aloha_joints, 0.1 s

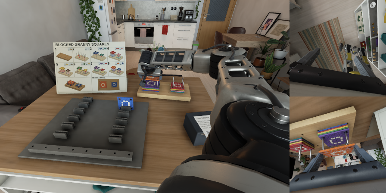R joints 92 79 -102 81 -133 66 80, 479 -649 111, 32 -63 -71, 89 45 0, 97. L joints 117 83 -86 127 -68 112 -132, 290 330 241, 0 0 -100, 0 -100 0, 110. Torso joints 406. Base. Head -53 34. Camera 93 -71 447, 49 -66 -56, -80 -60 0
[2.039, 1.448, -1.507, 2.214, -1.189, 1.949, -2.298, 1.00, 1.609, 1.373, -1.784, 1.420, -2.316, 1.147, 1.389, 0.88, 0.406, 0.000, 0.000, 0.000, -0.932, 0.596]

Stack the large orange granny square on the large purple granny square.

[2.039, 1.448, -1.507, 2.214, -1.190, 1.949, -2.298, 1.00, 1.590, 1.369, -1.789, 1.414, -2.323, 1.130, 1.405, 0.79, 0.406, 0.000, 0.000, 0.000, -0.930, 0.595]
